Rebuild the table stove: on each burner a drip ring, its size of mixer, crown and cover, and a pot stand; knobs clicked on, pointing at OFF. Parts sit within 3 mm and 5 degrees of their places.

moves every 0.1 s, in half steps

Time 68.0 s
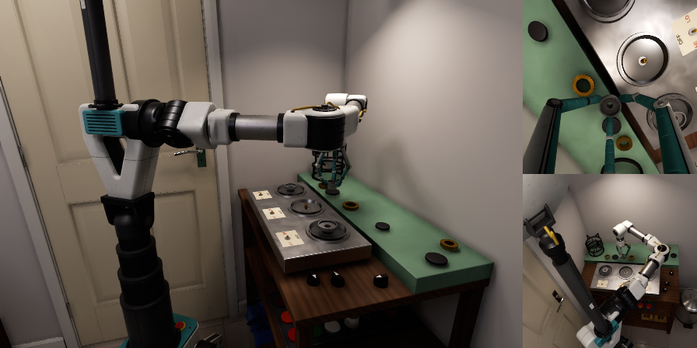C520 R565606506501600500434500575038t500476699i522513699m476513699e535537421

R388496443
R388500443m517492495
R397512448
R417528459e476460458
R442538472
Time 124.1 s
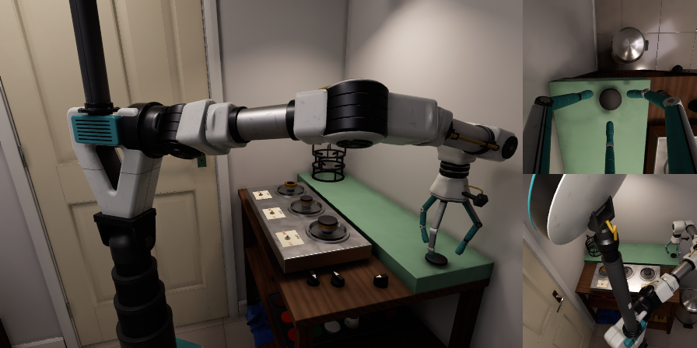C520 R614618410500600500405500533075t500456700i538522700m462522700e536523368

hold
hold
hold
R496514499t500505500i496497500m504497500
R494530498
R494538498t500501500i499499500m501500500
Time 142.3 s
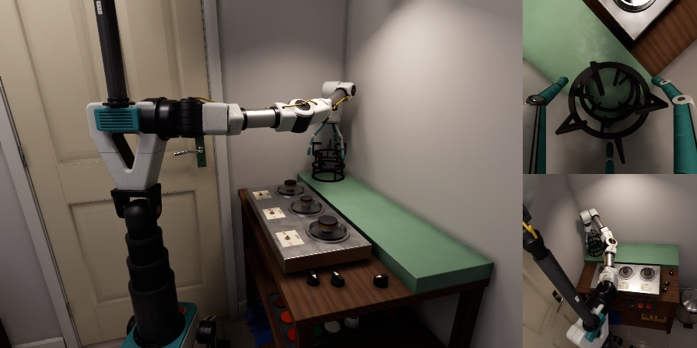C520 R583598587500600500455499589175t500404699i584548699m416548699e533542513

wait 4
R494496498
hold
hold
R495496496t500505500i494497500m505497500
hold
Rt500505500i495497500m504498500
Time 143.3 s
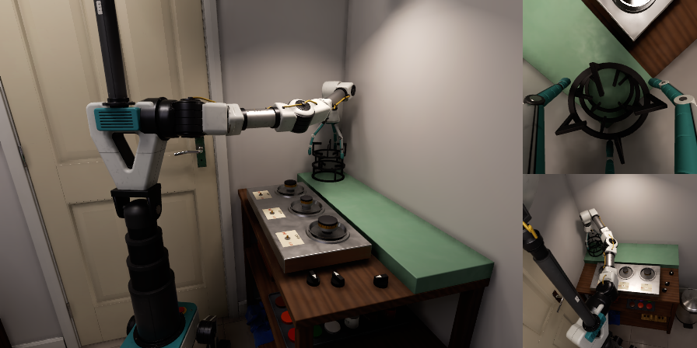C520 R582598587500600500455499589168t500409700i578545699m421545700e533542513

Rt500505500i495497500m504498500
Rt500505500i495497500m504498500
Rt500505500i495497500m504498500
Rt500505500i495497500m504498500
Rt500499500i499500501m503498500
Rt500504501i494496502m504497501
Rt500514502i481489503m516491503
Rt500524503i470482503m528484504
Rt500526503i466480502m533481503
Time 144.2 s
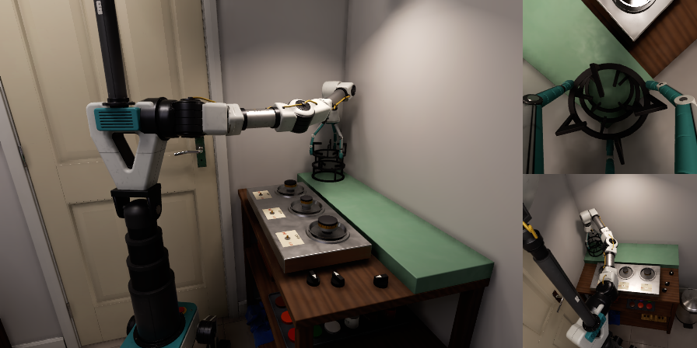C520 R582598587499600500455499589153t500417699i570542699m428542700e533542513

R494490498
R494476498
R491458489
R484442471
R474442445
R463460417
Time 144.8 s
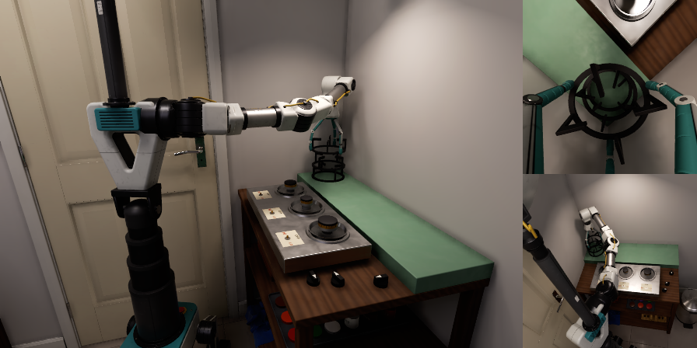C520 R581591584500600501455499589152t500417699i570542699m428542700e534541509

R453480397500496500500
R447490389500490500500
R444494386499484502500
R444494386499480502500
R444496386499480502500
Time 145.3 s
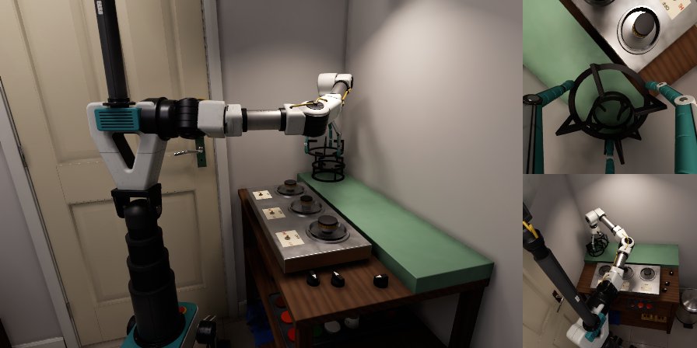C520 R571589562501600501449500586152t500417699i570542699m428542700e540540481

R446498384499480502500
R446502386499480502500
R446508386501480503500
R447514389501480503500e466426383
R447520389501480503500e460438389
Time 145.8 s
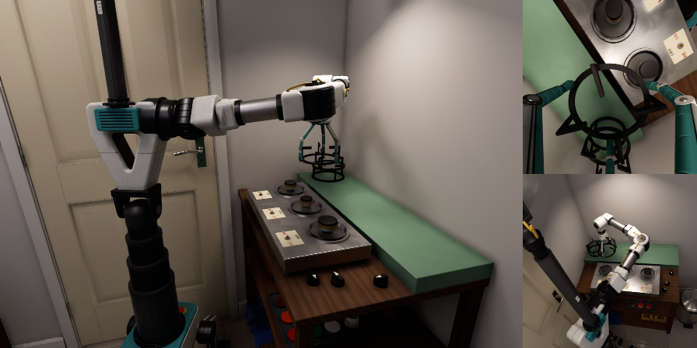C520 R561591539501600501437500577152t500417699i570542699m428542700e536523452

R449524390499480502500
R449528390499480502500
R449528390499480502500
R448528391499480502500
R448528391499480502500e441476412
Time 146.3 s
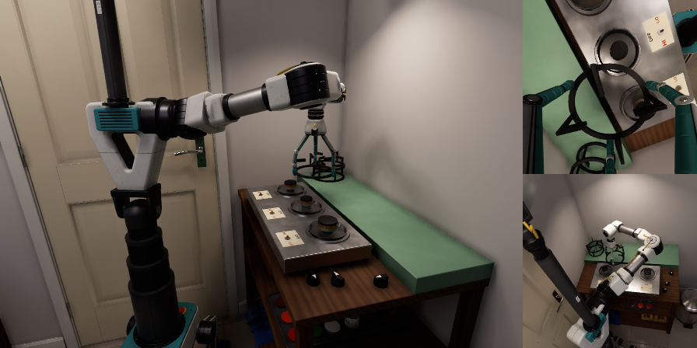C520 R551598517500600501426500567152t500417699i570542699m428542700e526513431

R448528393499480502500e439484414
R450534394499480502500e437490417
R452542399500480500500e439492426
R461554417500482500500e454502444
R472568446e478510471
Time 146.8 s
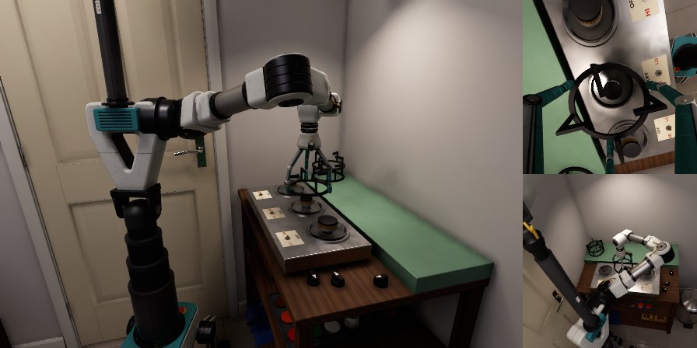C520 R542607496500600501417499556152t500417699i570542699m428542700e512510414

R484568471t499525503i468479502m533482503e500516494
R491558490e512516508
R494538498
hold
R498504499
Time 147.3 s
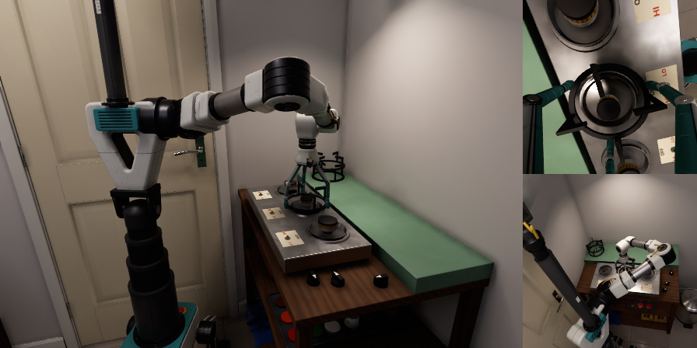C520 R540618492500600501416499554152t500417699i570542699m429543700e512512413

hold
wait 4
R497494501
R499494504
hold
hold
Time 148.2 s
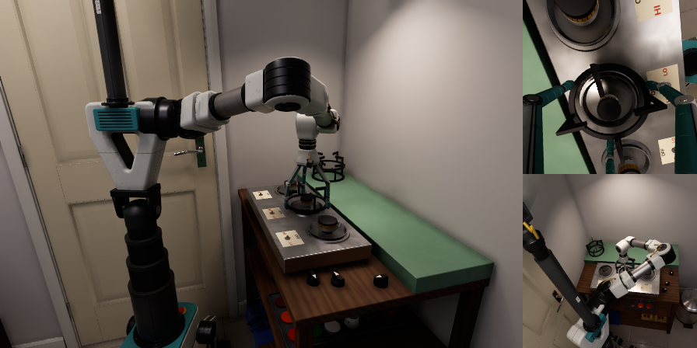C520 R540618493500600501416499554152t500417699i570542699m429543700e513512413

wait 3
Rt499524503i467480502m532480503
hold
hold
R497502501
R497508501500502500500
R497516501t499525503m533481503
R498518499
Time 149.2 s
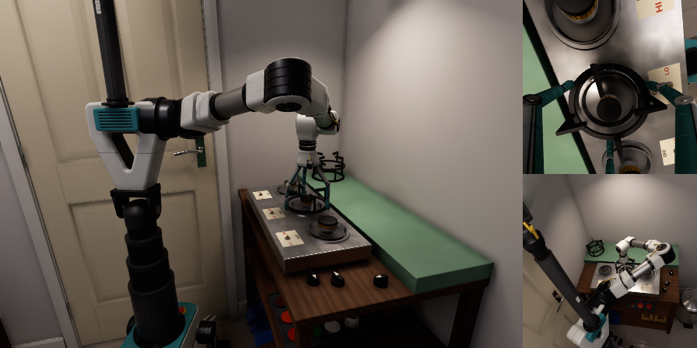C520 R540620493500600501416499555152t500417699i570542699m428542700e513512414

R498518499
R498516499
Rt499525503
Rt499525503
Rt499525503
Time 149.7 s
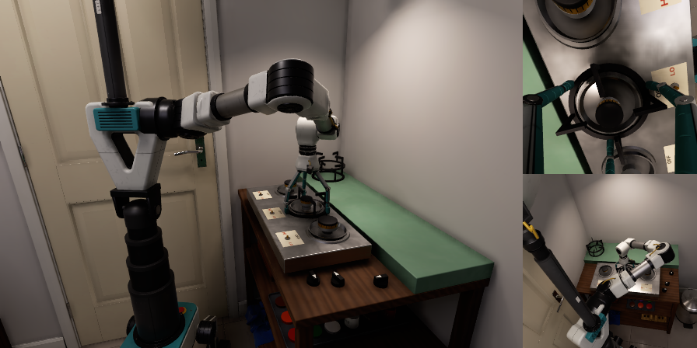C520 R540624493500600501416499555152t500417699i570542699m428542700e515513415

Rt499525503
R497496501t499525503
Rt499525503
R497498501t499512502i483490503m516491503
R498496499t500501500i499500500m499500500
R498494499t500499500i501500500
R496492499t500498500i501500500m499501500
R496482499t500498500i501500500m499501500
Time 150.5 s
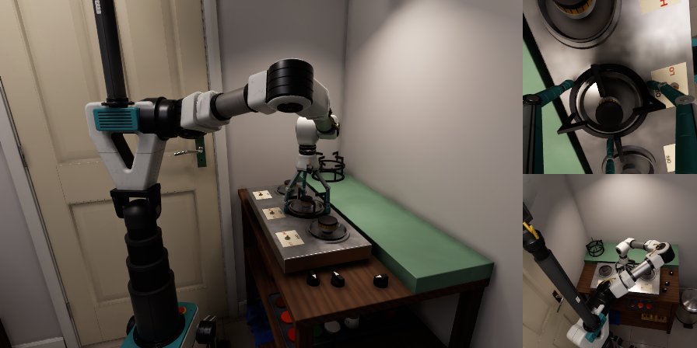C520 R540623493500600501416499555158t500415699i572543699m426544699e515513415

R498468499t500498500i502501500m498501500
R497446501t500493500i508504500m493503500e489496490
R499422504t500490500i510505500m492504500e484492486
R505404516500502500500e493490496
R516394539500506500500e511490517
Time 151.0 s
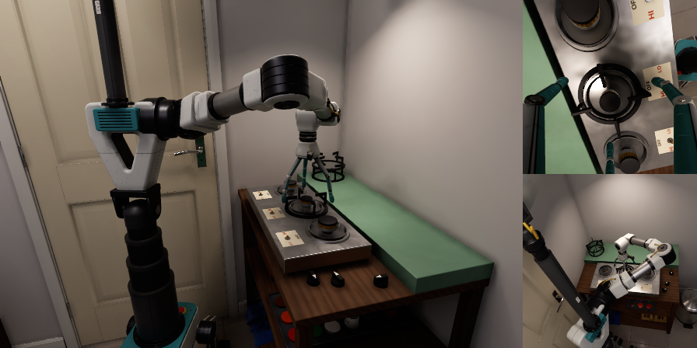C520 R541610494500600501417499556175t500404699i583549699m417548699e512511413

R529404569500510500500e539496547
R541426596499516502500e563506576
R550446614499518502500e577518596
R553458624500520500500e579528608
R554462626500520500500e576538613
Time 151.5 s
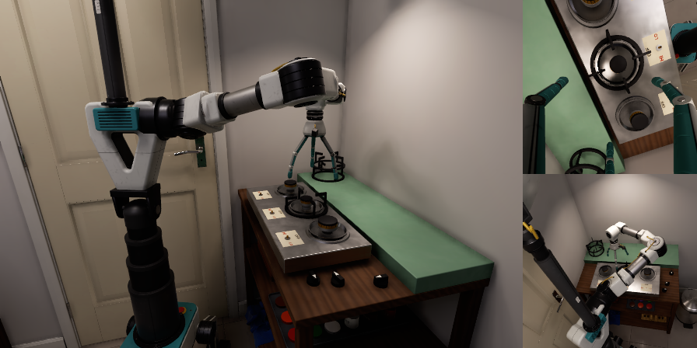C520 R550596514499600500424499565175t500404699i583549699m417548699e523511427

R554464626501520498500e570546617
R554466626501520498500
R554470626501520498500
R553474628501520498500
R553482628501520498500
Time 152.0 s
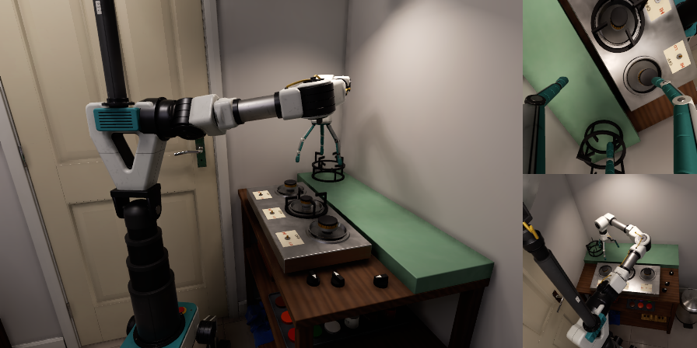C520 R562590541499600500434499575175t500404699i583549699m417548699e536523452

R553490628501520498500
R554498626501520498500
R554502626501520498500e502590668
R554504626501520498500i501499500e488562671
R551502623501520498500
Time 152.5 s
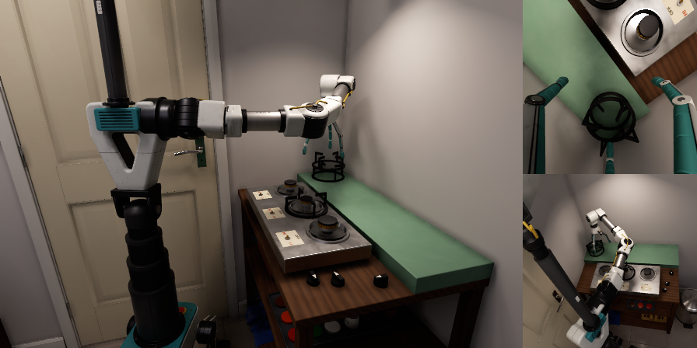C520 R574591568498600501445498584175t500404699i584548699m417548699e540542485

R547500615499520496500
R540500598499518496500
R532498579499512496500
R524496553
R515494530
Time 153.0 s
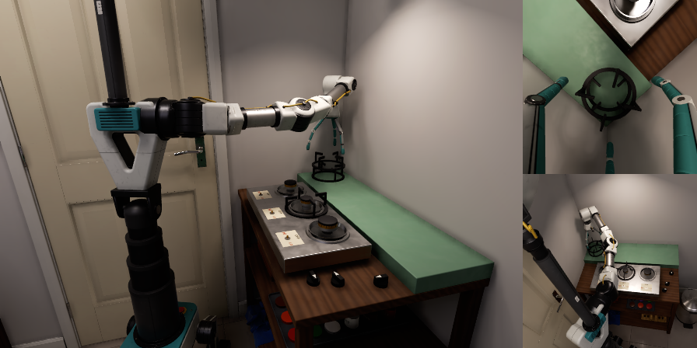C520 R581592585498600500454499589175t500404699i584548699m417548699e533541513

R509496511501502496500
hold
R499496497
hold
hold
